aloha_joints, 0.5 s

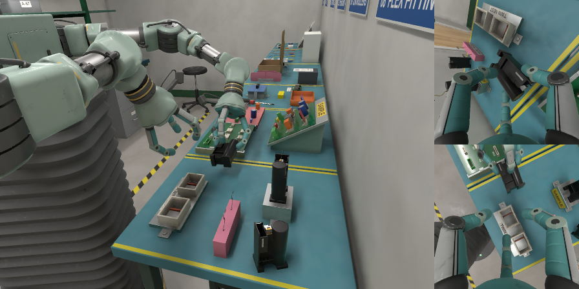R joints 88 51 -87 135 -135 81 -38, 444 -124 164, 37 35 -86, 28 -92 -26, 60, tips 0 -38 146, 33 19 147, -33 19 147. L joints 91 16 -117 62 -45 68 125, 559 -18 90, -23 -66 -72, -63 66 -41, 52, tips 0 37 147, 22 -13 144, -32 -22 147. Torso joints 346. Camera 515 -701 438, 2 89 -46, 100 -6 -5
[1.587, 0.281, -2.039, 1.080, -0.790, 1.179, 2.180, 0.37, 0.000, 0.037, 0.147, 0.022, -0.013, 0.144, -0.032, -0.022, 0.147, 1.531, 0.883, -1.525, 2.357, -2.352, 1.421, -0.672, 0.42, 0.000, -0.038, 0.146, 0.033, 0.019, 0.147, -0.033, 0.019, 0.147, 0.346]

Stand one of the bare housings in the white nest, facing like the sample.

[1.625, 0.253, -2.039, 1.114, -0.914, 1.122, 1.953, 0.31, 0.000, 0.035, 0.146, 0.030, -0.017, 0.146, -0.031, -0.017, 0.146, 1.531, 0.883, -1.525, 2.358, -2.352, 1.421, -0.672, 0.42, 0.000, -0.038, 0.146, 0.033, 0.019, 0.147, -0.033, 0.019, 0.146, 0.346]
